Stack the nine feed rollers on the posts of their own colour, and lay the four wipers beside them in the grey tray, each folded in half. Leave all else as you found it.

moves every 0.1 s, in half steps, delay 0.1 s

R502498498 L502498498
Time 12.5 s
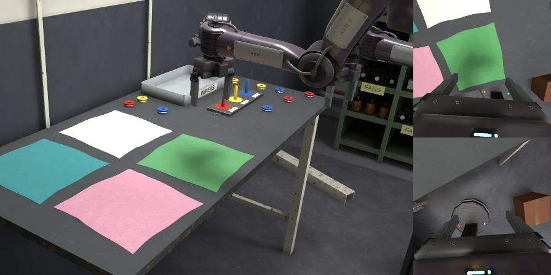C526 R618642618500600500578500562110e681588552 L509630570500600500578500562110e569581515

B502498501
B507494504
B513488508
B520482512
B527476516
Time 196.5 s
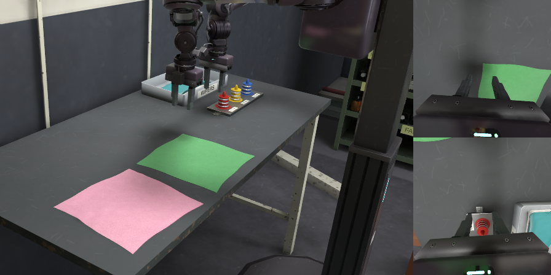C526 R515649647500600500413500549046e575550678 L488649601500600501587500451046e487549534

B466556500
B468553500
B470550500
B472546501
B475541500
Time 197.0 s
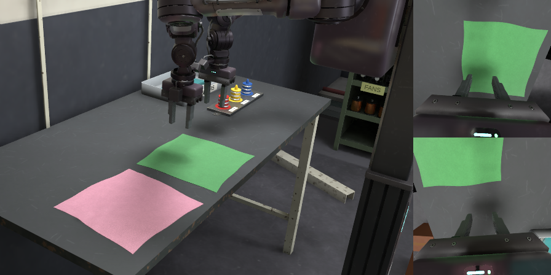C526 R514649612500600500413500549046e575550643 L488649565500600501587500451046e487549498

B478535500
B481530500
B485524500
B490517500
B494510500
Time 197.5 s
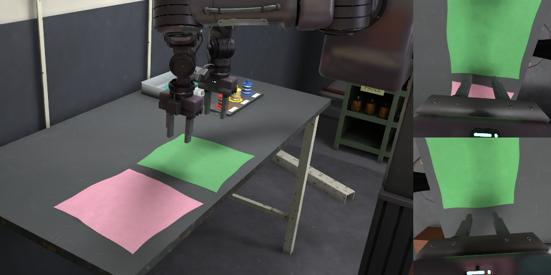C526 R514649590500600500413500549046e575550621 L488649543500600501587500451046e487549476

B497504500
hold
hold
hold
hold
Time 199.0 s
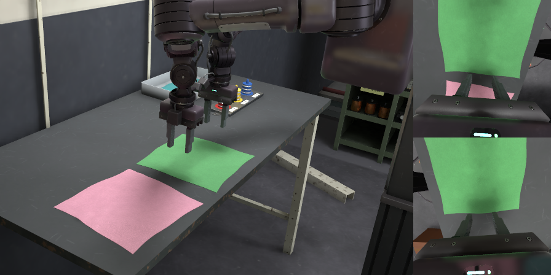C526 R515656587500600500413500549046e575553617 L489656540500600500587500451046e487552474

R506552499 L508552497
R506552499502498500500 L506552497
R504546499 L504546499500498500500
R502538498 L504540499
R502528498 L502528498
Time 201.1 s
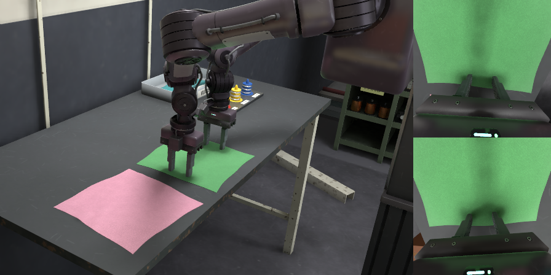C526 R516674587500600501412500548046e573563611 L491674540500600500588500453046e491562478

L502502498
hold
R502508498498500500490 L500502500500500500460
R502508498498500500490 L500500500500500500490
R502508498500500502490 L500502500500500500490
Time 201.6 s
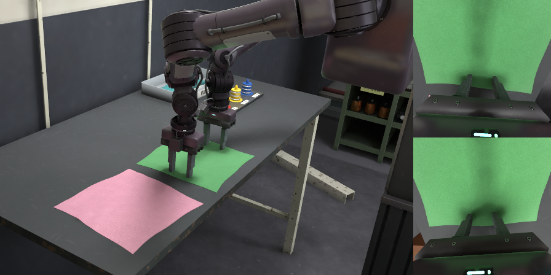C526 R516674587500600500412500548046e572564611 L491674540500600500588500453046e491563478

R504506499500500500490 L500502500500500500490
R504506499500500500490 L500502498500500500490
R502506500500500500490 L500504498500500500490
R502506500500500500490 L503504496500500500490
R502506500500500500490 L503504496500500500490
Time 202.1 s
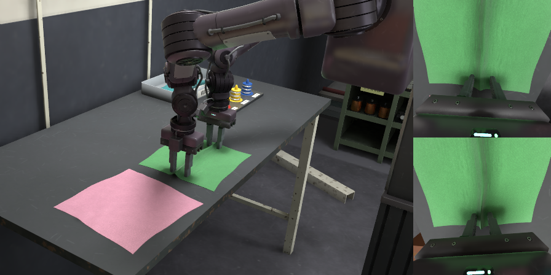C526 R516674586500600500412500547024e572564611 L491674540500600500588500453031e491563479

R504506501500500500491 L500504498500500500492
R504508501500500500492 L500504498500500500493
R504508501500500500495 L503502496500500500490
L503502496500500500492
hold
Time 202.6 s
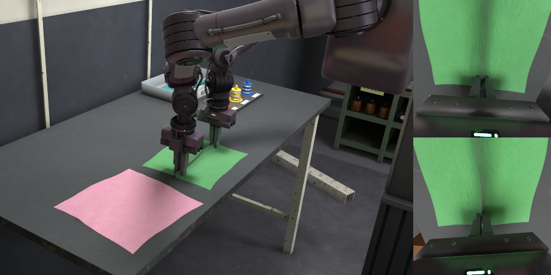C526 R516674586500600500412500547003e572564611 L491674540500600500588500453007e491563478

R502506500 L500504498
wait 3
L502502498
R502508500
L502504498500500500495
R502506500
hold
hold
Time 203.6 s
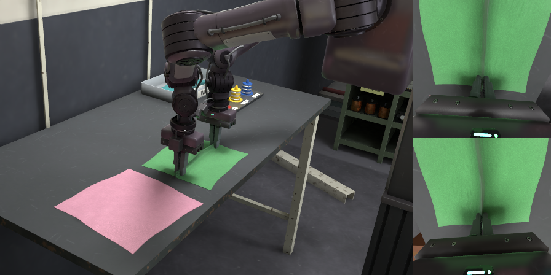C526 R516674586500600500412500547003e572564611 L491674540500600500588500452006e491563479

L503502496
hold
L502504498
hold
hold
R502508500
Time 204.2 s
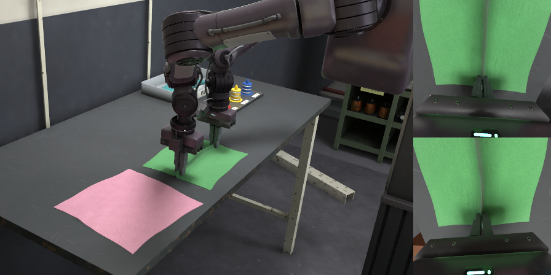C526 R516674586500600500412500547003e572564611 L491674540500600500588500452003e491563478

hold
hold
R502506500
hold
hold
R502508500
L503502496
R502506500
L502504498
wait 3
R502508500
hold
hold
R502506500
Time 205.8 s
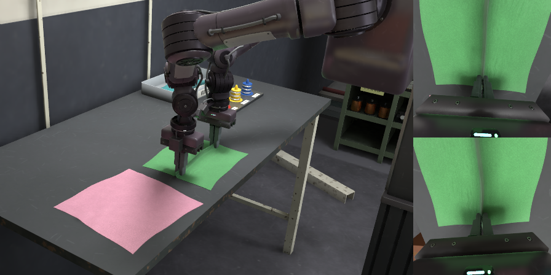C526 R516674586500600500412500547003e572564611 L491674540500600500588500452003e491563478

hold
hold
R502508500
hold
hold
R502506500
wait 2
R502494500 L502490498
R502480500498500502500 L502476498
R502466500 L500464498498500500500
R504458501 L504456499
R504452499 L504450499
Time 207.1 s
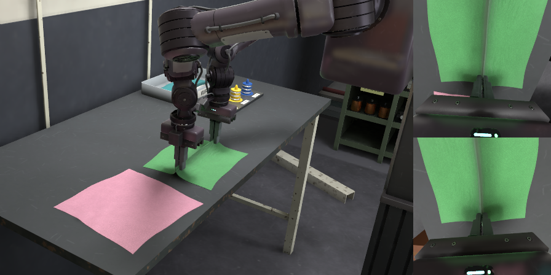C526 R515669587500600499412500547003e574562613 L490669540500600500588500452003e490561477

R502448498 L503448496
R502446500 L500446498
R502444500 L500446498
R502444500 L500444498
R502442500502502500500 L502442498500500500500e493466493
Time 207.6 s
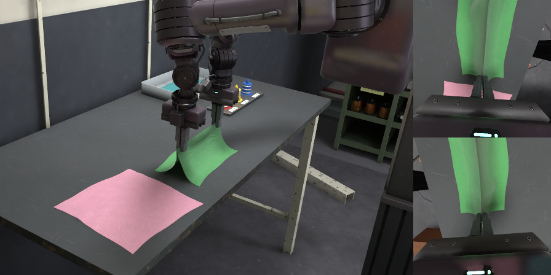C526 R516654587499600499412500547003e576555617 L491654540500600500588500452003e488554474

R502440502504502503500e501468508 L500440502501502504500
R501440504505502507500e507466511 L497440506503502506500
R499442508507502511500 L493440509507502511500
R496442512506504513500 L490442515508504513500
R493448519506504513500 L487448520508504513500
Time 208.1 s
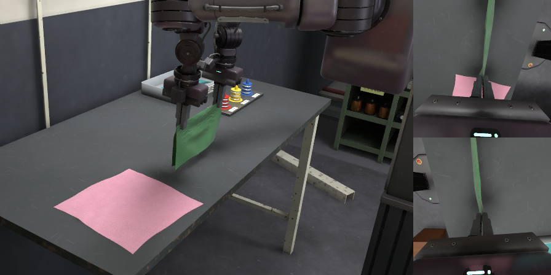C526 R515638588493600503413492549003e579547621 L489638542494600504587507451003e486545471

R488454527508504513500 L482454528506504513500
R486460530509504511500 L479460533506504513500
R485466532509504511500 L479466535506504513500
R483472534506504513500 L477472535506502513500
R483476532507502511500 L479476533506502513500
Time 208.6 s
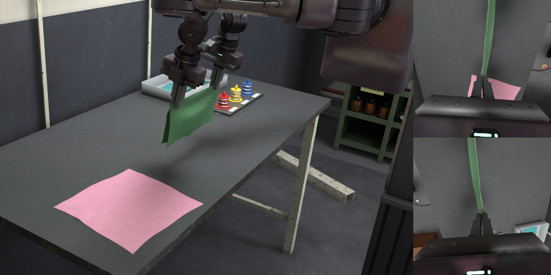C526 R511627596482598511417479551003e584541625 L484627551482598510583521449003e486539473

R493486519503502506500 L489484521
R499494504
R502498498502500500500
L501500496
hold
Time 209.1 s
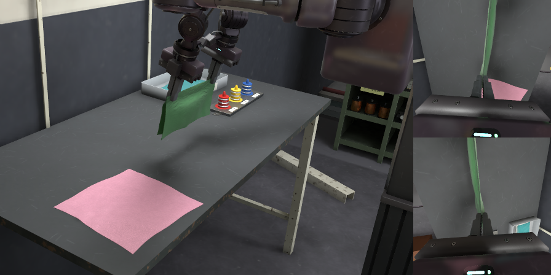C526 R509625600478597513418474552003e587540626 L481624555478597513582525449003e487538475

hold
hold
hold
hold
hold
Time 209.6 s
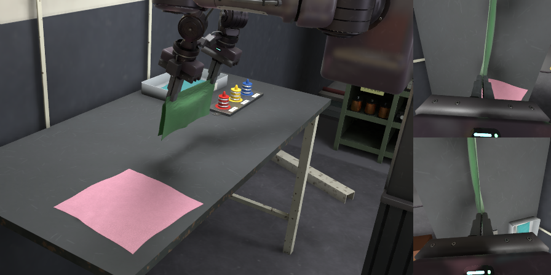C526 R509625600478597513418474552003e587540626 L481624555478597513582525449003e487538475

hold
B501498500
B504493500
B509486500
B514479500
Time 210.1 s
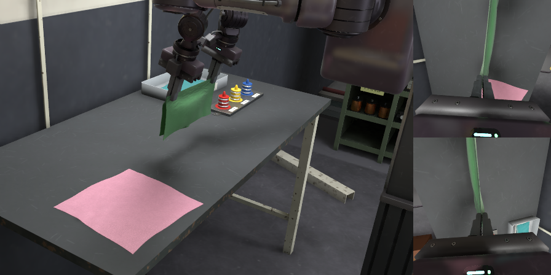C526 R509624601478596514418474552003e587540627 L481624556478597513582525449003e487538477

B518473500
B521466500
B525461500
B528456500
B531452500
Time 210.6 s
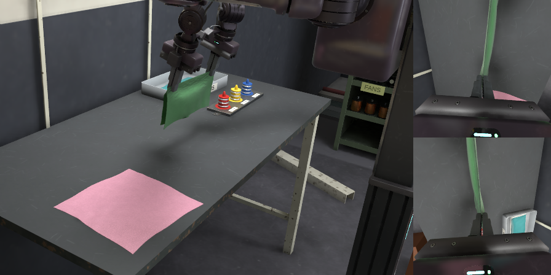C526 R509625623478597513418474552003e586540646 L481624578478597513582525449003e486538496

B533448500
B535446500
B536443500
B537442500
B538441500
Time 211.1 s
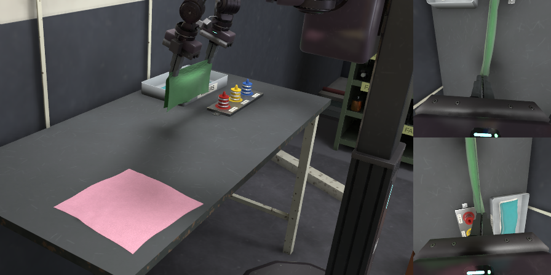C526 R508625658478597513418474552003e586540680 L480625613478597513582525449003e486538530

B538442500
B537442500
B535444500
B534447500
B532451499
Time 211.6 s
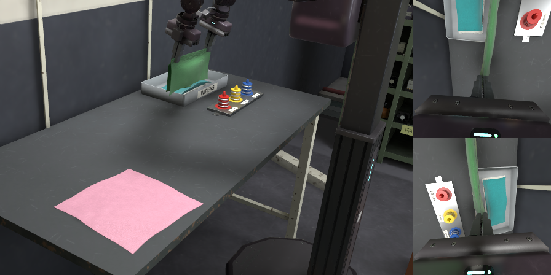C526 R507625696478597513418474552003e585540719 L479625651478597513582525449003e485538568

B529454500
B526459500
B523464500
B519471500
B515477500
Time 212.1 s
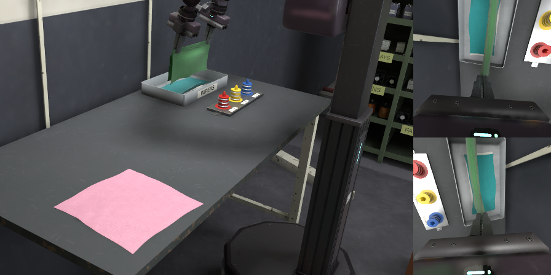C526 R507625724478597513418474552003e585540747 L479624678478597513582525449003e484538597

B511483500
B506489500
hold
hold
hold
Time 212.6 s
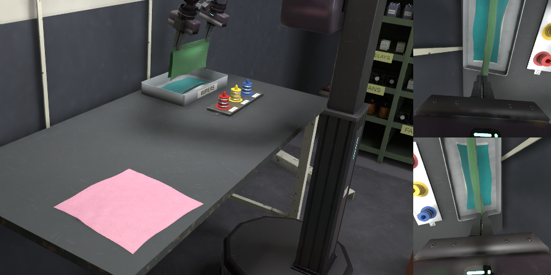C526 R507625731478597513418474552003e585540757 L479624686478597513582525449003e484538606

hold
hold
hold
hold
hold
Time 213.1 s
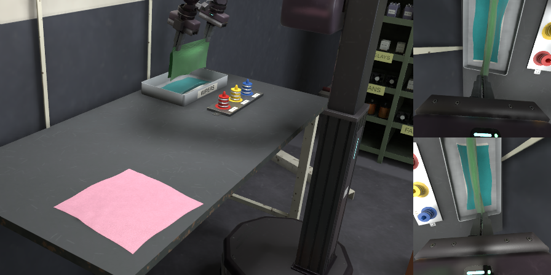C526 R507625731478597513418474552003e585540757 L479625686478597513582525449003e484538606

hold
hold
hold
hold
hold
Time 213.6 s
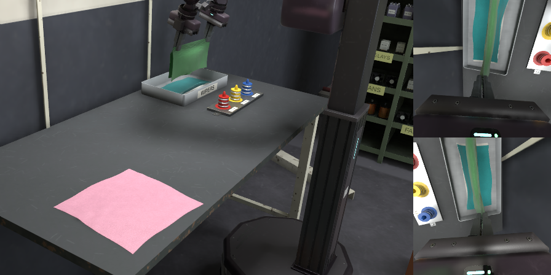C526 R507625731478597513418474552003e585540757 L479624685478597513582525449003e484538606

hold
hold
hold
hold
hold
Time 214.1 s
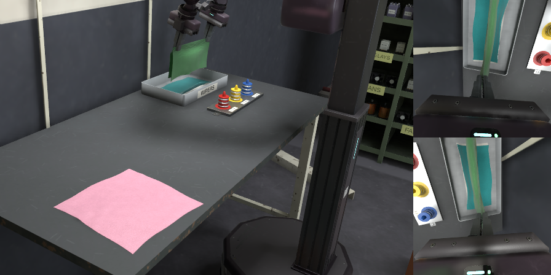C526 R507625731478597513418474552003e585540757 L479624685478597513582525449003e484538606

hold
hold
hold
R490498511 L488500511502500502500
R476500525502500502500 L476502525503500505500
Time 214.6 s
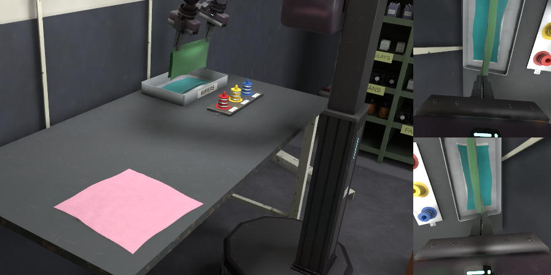C526 R507625731478597513418474552003e585540757 L479624686478597513582525449003e484538606

R469504532503498505500 L469506532503500505500
R469508534505500507500 L467510534503500506500
R467512536507500509500 L467514534505500509500
R467518534507500511500 L467518532508502513500
R465528532508500515500 L464528529510500516500
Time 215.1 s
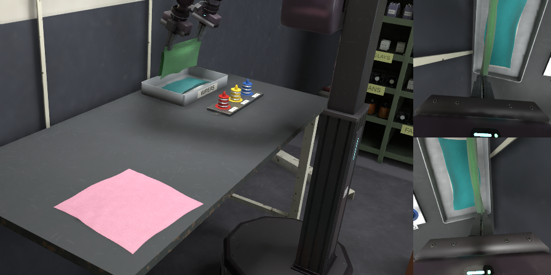C526 R498628740472595517420468550003e583541756 L469628695473595517580532450003e486540612

R464536527512500518500 L464536527512500518500
R473544520512500518500 L471544520512500518500
R480546511512500518500e497522495 L481546509512500518500
R494544503508500513500 L494544501508500515500
R505538495507500511500 L505538495507500511500
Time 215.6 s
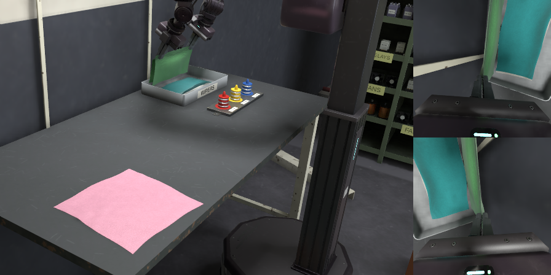C526 R490639746459587525426452546003e583547756 L462639701459587525574549453003e487546615

R516534490505500509500 L511532491505500509500e502516500
R520528487505500507500 L518530486505500507500e502512500
R524524487503500506500 L524524485505500507500
R527522484503500506500 L527520482503500506500
R529518480503500506500 L529520480503500505500
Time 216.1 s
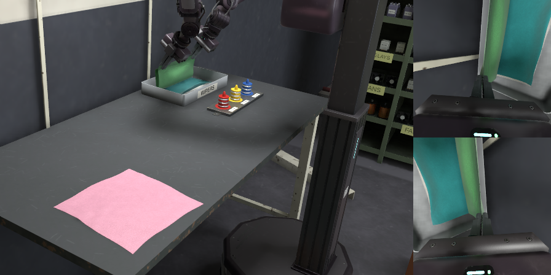C526 R494648744453583529429445544003e586552756 L466647699452583529570556456003e487551613

R531518480503500506500 L529520478503500505500
R531520480505500507500 L529520480503500506500
R531520482505500507500 L529520482503500506500
R529520484503500506500 L529522482505500507500
R527520484503500505500e500506498 L529520482505500507500
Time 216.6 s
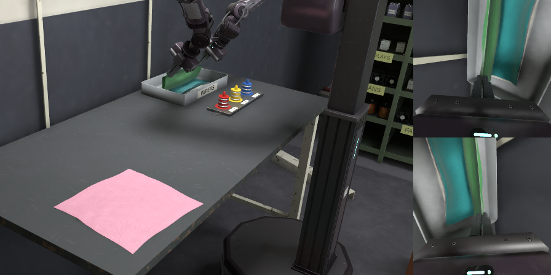C526 R502653739448579532433439542003e591555758 L474653694448579532567561457003e487554611

R527520482505500505500 L527518482503500506500
R527518482505500507500 L527518482503500506500
R527518482503500506500 L525518481503500506500
R524516485503500506500 L524516485503500505500
R524514487503500505500 L522516485503500505500
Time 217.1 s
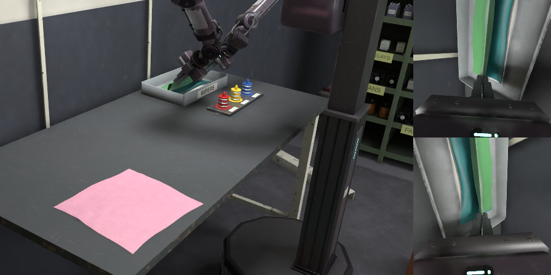C526 R509659735444575534437434540003e592557758 L481659690444575534563566460003e488558610

R522514487503500505500 L522516485503500505500
R520514487 L520514487503500505500e504504513
R518512488501500504500 L516510488501500504500
R511506493 L509504491
R505500497
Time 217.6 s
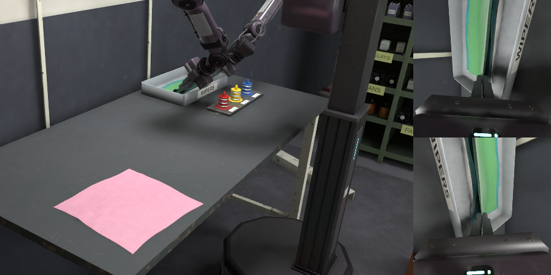C526 R514663732441572536439431539003e592559757 L486663687441572536561569461003e489560612

hold
hold
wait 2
R502498498502500500521 L500498498502500500521
hold
hold
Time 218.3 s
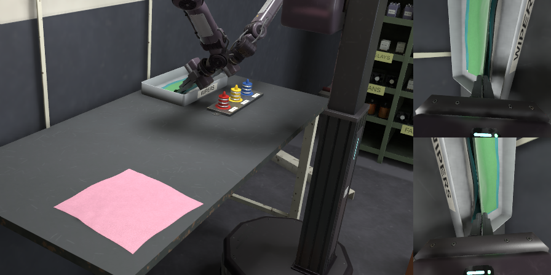C526 R514663731441572536439430538003e591559757 L486663687441572537561569461003e489560612

hold
hold
hold
hold
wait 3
R509490493 L509488495498500502500
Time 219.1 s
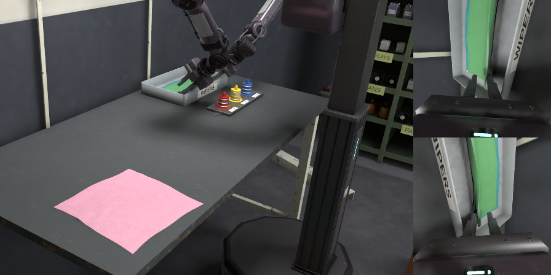C526 R514663732441572536439430538024e591559757 L486663686441572537561569462024e488560612

R518480488500502500500 L518478490
R522472487498502498500 L524472485498500498500
R522470485497500495500 L523470483497500495500
R516468484491500489500 L516468486493500489500
R508466483489500480522 L510468487489500480522
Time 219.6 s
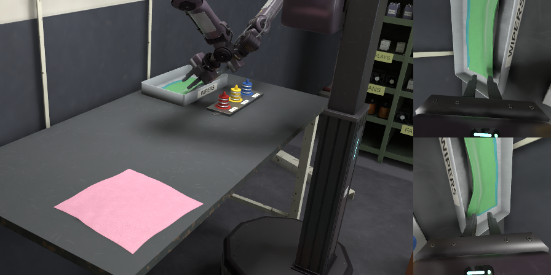C526 R519657729443574535437433540024e596557759 L490657684443574535562567459024e488560607

R499470482487500476500 L501472482487500478500
R491476479485500476500 L491476477485500478500
R485482474485500476500 L484482471485500476500
R484486470485500476500 L480486469485498476500
R483490465485500474500 L479490465485500476500e493476481
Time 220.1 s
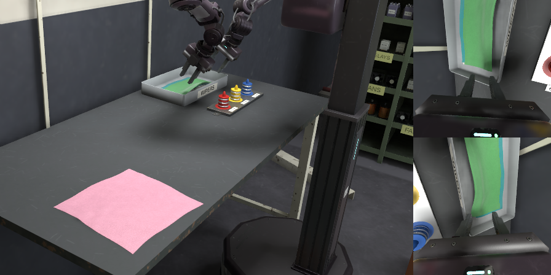C526 R517650723460589524425454548046e596560758 L489650678461589524575546452040e486559598

R481490461487502474500 L479490461485502476500
R480490457487502476500 L474490458485502478500
R478492453485502478500 L472492456485502478500
R477494450485504478500e433496458 L470494453485504478500
R475494448487504478500e427478456 L468494451487504480500
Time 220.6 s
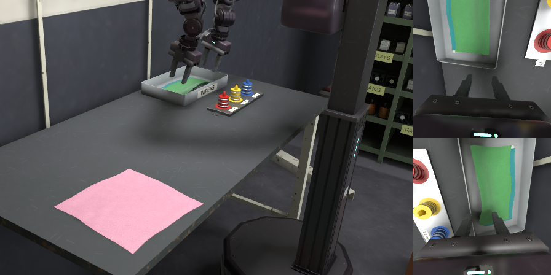C526 R511648712482598511418479554046e580561750 L481648667482598511581521446046e484553592

R473494446488504482500e426468451 L466496451488504482500
R474496444490506484500e431464448 L465496449490504484500
R474496444492506487500e437476443 L463496446490504486500
R473496448493504489500e451492445 L464498451491506489500
R484498468495502493500e471498464 L480498471495504493500
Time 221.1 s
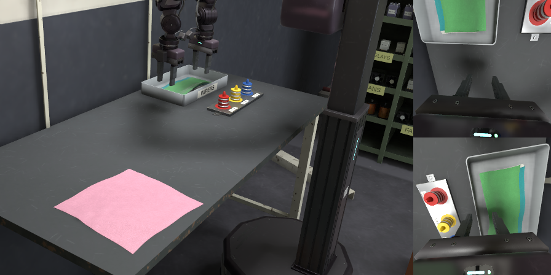C526 R502647696499600502419498559046e562554737 L471647653498600501581502441046e484550586

Re490500486 L495498491
hold
hold
hold
hold
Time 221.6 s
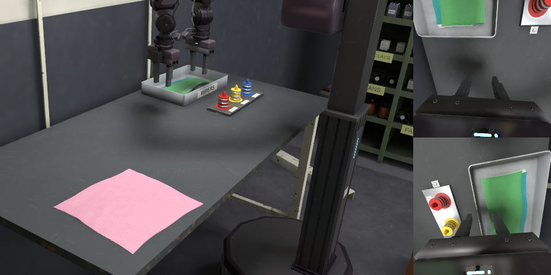C526 R501647694501600500420500560046e558554733 L469647651500600500580500440046e484549585

B499501500
B498505500
B496510500
B493516500
B490522500
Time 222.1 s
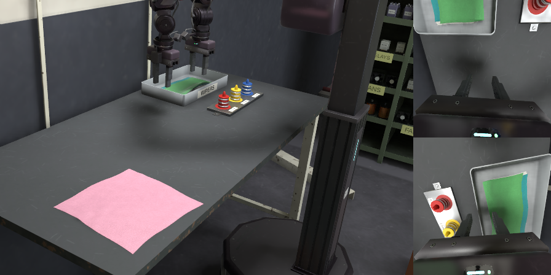C526 R501648691500600500420501560046e558554731 L469648648500600499580500440046e484549583

B488527500
B486532500
B484536499
B482540499
B480544500
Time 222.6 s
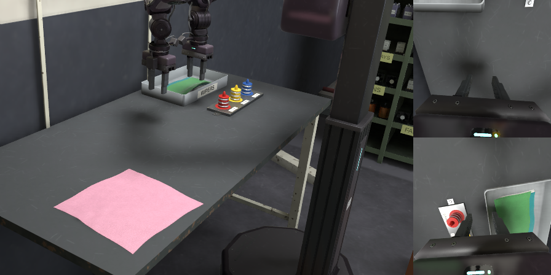C526 R498647673500600500420500560046e556554714 L466647630500600500580500440046e482549566

B478548500
B477552499
B476554499
L502498498 B474557500
B473559500
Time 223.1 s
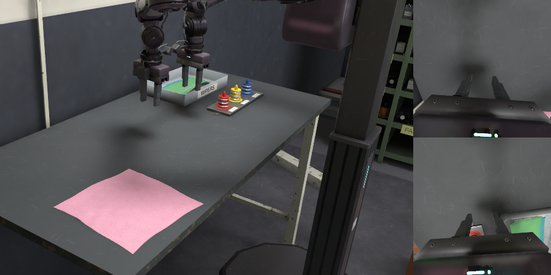C526 R494647643500600500420500560046e552554685 L462647600500600500580500440046e478549537

B473561499
B472562499
B472563500
B472563500
B472562499
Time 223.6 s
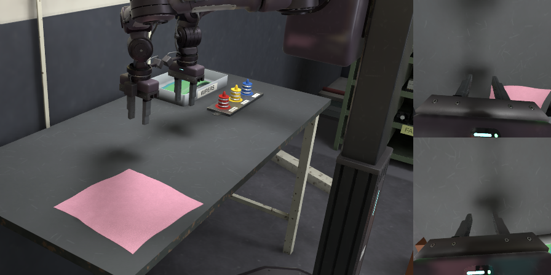C526 R489647606500600500420500560046e547554648 L457647563500600500580500440046e473549500

B472562499
B472561500
B473559500
B474557499
B476555499
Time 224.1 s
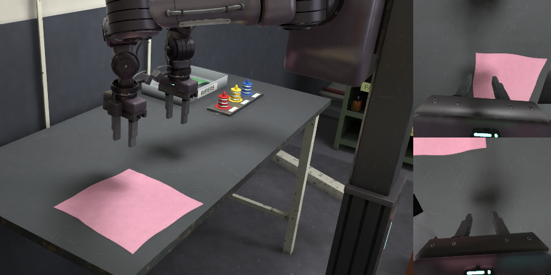C526 R485647569501600500420500560046e543554611 L453647526500600500580500440046e468549464

B477552500
B478549500
B480545499
B482541499
B483536500
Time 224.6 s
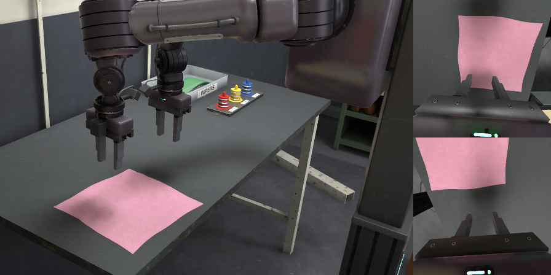C526 R481647540501600500420500560046e539554581 L448647497500600500579500439046e463549434

B485532500
B488527500
B491522500
B493516500
B495511499
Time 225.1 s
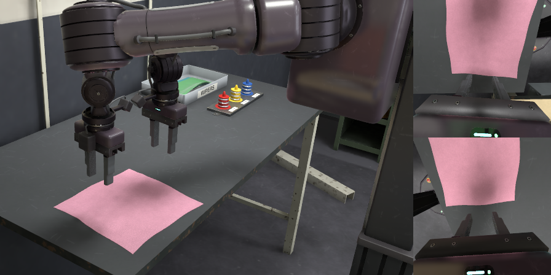C526 R478647523501600500420500560046e536554563 L446647480500600500580500439046e461549416

B497506500
hold
hold
hold
hold
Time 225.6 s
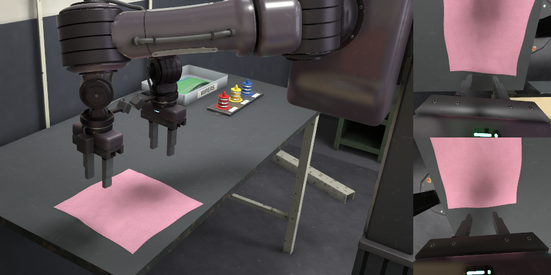C526 R478647521500600500420500560046e536554560 L446647478500600500579500439046e460549412

hold
R502504498 L502504498
R502512500 L504512499
R502526500500498500500 L504526499500498500500
R502538498 L505538497
